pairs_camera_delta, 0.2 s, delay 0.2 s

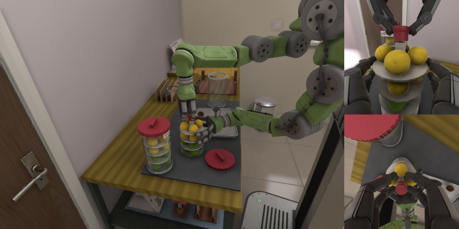R 64 5 833, 8 87 49, -18 -47 86, 15, tips 18 -16 145, 18 14 145, -18 20 146, -18 -21 147. L 90 73 878, -95 25 -21, -31 -45 84, 101, tips 18 55 146, 18 -61 146, -18 -71 147, -18 71 147. Base. Camera 632, -8 -86 -50

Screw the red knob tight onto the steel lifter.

R: position x=+4 y=-7 z=+13 rotation rx=+4.3 ry=+43.2 rz=+24.9 grip=-10 thumb thumb_x=+0 thumb_y=-1 thumb_z=+2 index index_x=+0 index_y=+3 index_z=+2 middle middle_x=+0 middle_y=-2 middle_z=+1 ring ring_x=+0 ring_y=+5 ring_z=+0 | L: position x=+0 y=+1 z=+0 rotation rx=+0.1 ry=+0.0 rz=+0.1 grip=-15 thumb thumb_x=+0 thumb_y=-21 thumb_z=+0 index index_x=+0 index_y=+19 index_z=+2 middle middle_x=+0 middle_y=+0 middle_z=+0 ring ring_x=+0 ring_y=-1 ring_z=+0 | base forward=+0 left=+0 turn_left=+0.0
